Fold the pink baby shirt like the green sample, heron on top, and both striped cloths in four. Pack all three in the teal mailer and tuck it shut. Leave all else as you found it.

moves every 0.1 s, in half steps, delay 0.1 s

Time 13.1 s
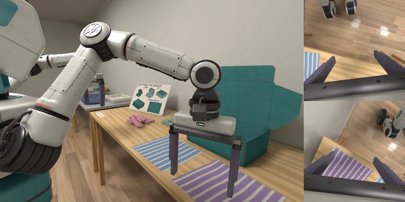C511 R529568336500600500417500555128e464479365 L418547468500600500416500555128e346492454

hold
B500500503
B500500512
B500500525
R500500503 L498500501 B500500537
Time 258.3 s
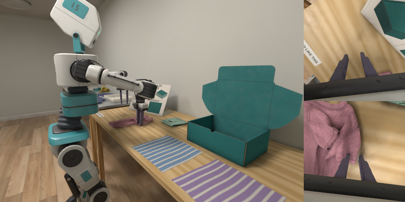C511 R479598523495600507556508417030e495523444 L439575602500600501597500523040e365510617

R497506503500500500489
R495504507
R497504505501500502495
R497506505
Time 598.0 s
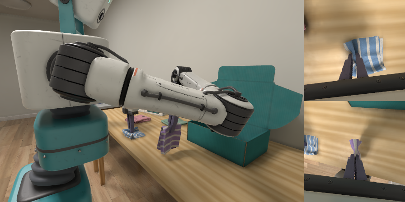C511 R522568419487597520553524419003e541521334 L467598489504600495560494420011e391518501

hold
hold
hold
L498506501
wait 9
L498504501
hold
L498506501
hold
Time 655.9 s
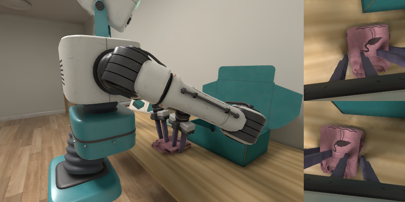C511 R533597431494598521554521418040e557532344 L518597453518597486553479418041e444536504

R500506500500500500500
R500506503501500502495 L502504499498500501495
R498506504 L503504497497500500500
R497506505504500502489 L503504495495500497489
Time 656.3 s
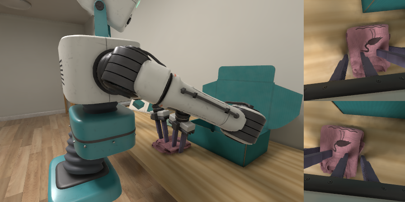C511 R533597431494597522554521418041e557532344 L518597453517597486553479418037e444536504

R496504508507500505500 L505504493493500495500
R498504504507500505492 L505502496493500495493
R498506504507500505500 L505504493493500495500
R498506501507500505496 L505502496492500494495
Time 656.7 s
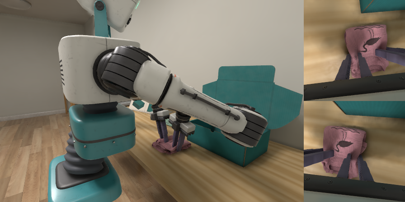C511 R532597432491596527553528420023e557533341 L519597452520596481552473419024e442537505

R497506503507500505500 L505502493491500495500
R498506504507500505493 L506502495492500494494
R497506505507500505500 L506502495492500494500
R497508503505500503494 L503502497495500497495
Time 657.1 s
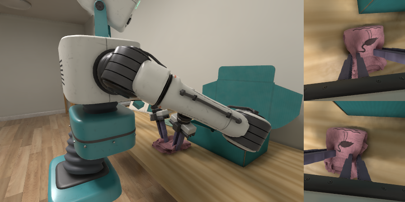C511 R531596433487594533552534422014e556534338 L520597451524594475551466421014e438537505

L502504499
hold
R500508500 L500504500500500500500
hold
L500506500500500500496
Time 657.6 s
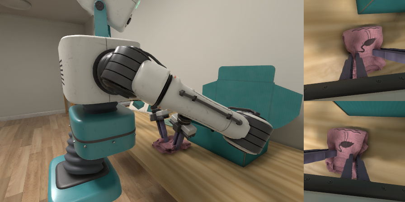C511 R531596434487593534552536422010e556534337 L520597450525593474550464421010e438537505

R499508498498500501495 L500506500500500500495
R500508500498500501495
R500508500497500500495
hold
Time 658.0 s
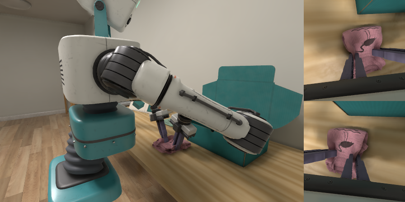C511 R531596434487593534552536422010e556534337 L520597450526593474550464421007e438537505

hold
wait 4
R502508496
hold
hold
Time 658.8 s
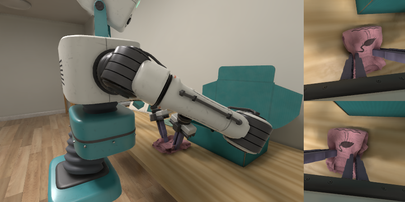C511 R531596434487593534552536422008e556534338 L520597450526593474550464421007e438537505

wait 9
R502502499 L500500500
R502494499 L500492500
R502486499 L500484500501500502500
R500482497500498500500 L500480500
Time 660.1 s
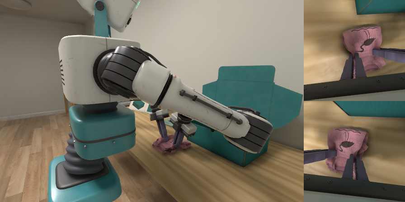C511 R531594433487593533552535422007e557533338 L520595450525593474550464421006e438537506

R500480500 L501478502501502502500
R500482500 L501482502
L500490500
hold
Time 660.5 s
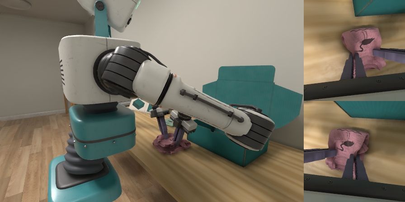C511 R531591433486593533552535423007e557532338 L520591450524594474550465421006e440535506

hold
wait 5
R500504500 L500504500
R500510503 L500510500499500498500
R500514503497502500500 L500516500497500497500
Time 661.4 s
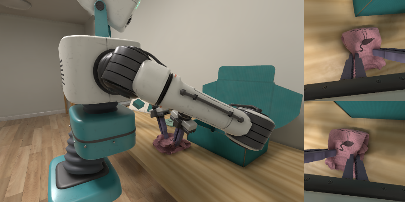C511 R531592433486593533552535423007e557532338 L520592450525593474550465421006e439536506

R502514499496502498529 L498520501496500495500
R507508489490500498500 L500516500495500497500
R510498481485500497500 L500510500
R509486482484500500500 L501506502497498497500
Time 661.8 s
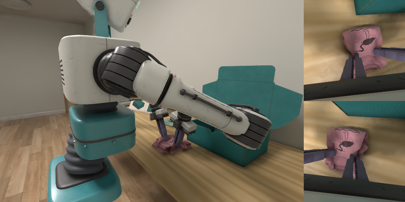C511 R532593431488596526552529420028e557532340 L520595450527592471549461422006e436537506

R504478489486498501524 L500502500497500497500
R500482497489498499500 L500500500
R497490503492500496500 L500502500497500500500
R497498505495500497500
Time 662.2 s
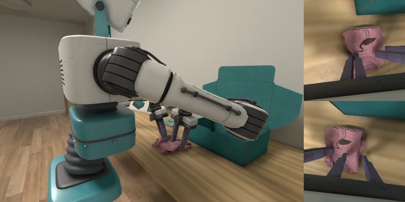C511 R532590430488598518553522418052e558529345 L520596450528591469549459423006e435537506

R495502507
hold
hold
hold
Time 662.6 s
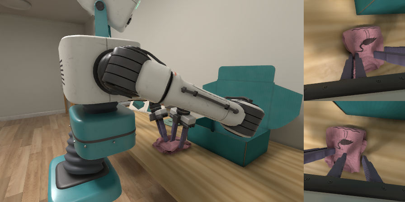C511 R532590431489598517553520418052e558529347 L520596450528591469549459423006e435537506

hold
R498510501
R498518501
R498522501
R498520501499500498500
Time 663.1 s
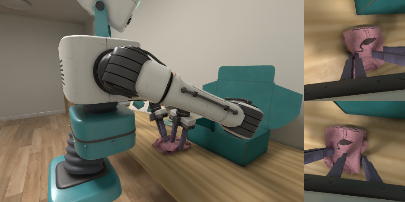C511 R532593431489598517553520418052e557530347 L520596450528591469549459423006e435537506

R498512501
hold
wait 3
R501504502
R501508502
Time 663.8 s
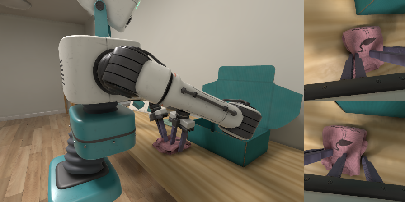C511 R531595432490598516553519418052e557531348 L520596450528591469549459423006e435537506

R500510500
R500510500
R500512500501500502500
R500512500
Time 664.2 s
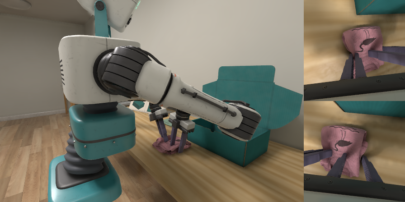C511 R532597432490598516553519418052e557531348 L520596450528591469549459423006e435537506

R500500500500500500500
hold
L500500500
hold
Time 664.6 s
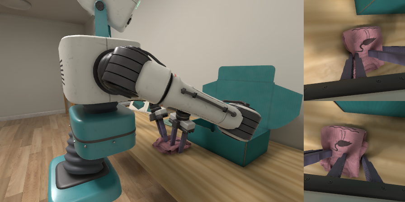C511 R531597432489598517553520418052e557532348 L520596450528591469549459423006e435537506

hold
hold
R499502498
R499504498
R499508498
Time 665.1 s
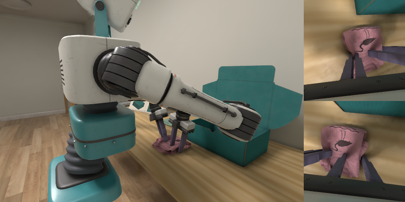C511 R531597432489598517553520418051e557532347 L520596450528591469549459423006e435537506

R497510500498500501500
hold
hold
R497510500501500502495
R497510503
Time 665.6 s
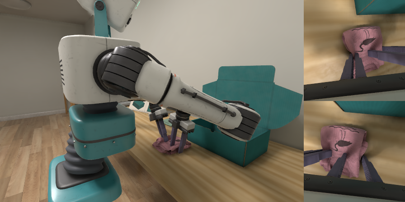C511 R531597432490598516553519418052e557532348 L520596450528591469549459423006e435537506

R495510504503500503490
R494510505504500505500
R494508508507500505485
R492508509507500505500
R494506508507500505490
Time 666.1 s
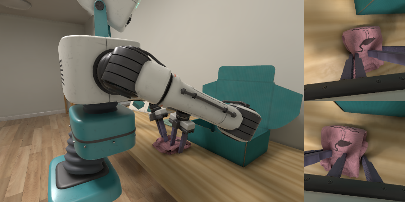C511 R531597432488598518553522418039e556532347 L520596450528591469549459423006e435537506

R494506508507500505500
R495506507507500505492
R494506508507500505490
R497506505507500505495
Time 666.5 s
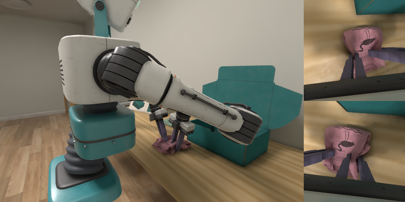C511 R530597434485596523552527419024e556533345 L520596450528591469549459423006e435537506

R495506507508500506500
R495508507508500506490
R494508508508500506490
R498506504507500505494
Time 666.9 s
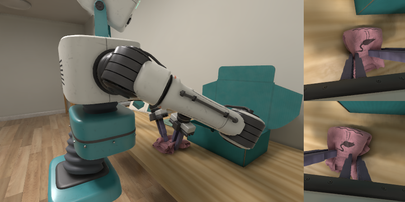C511 R529597435482594528551534421015e556535342 L520596450528591469549459423006e435537506

R497508505
R497508505503500503493
hold
R498508501501500502494
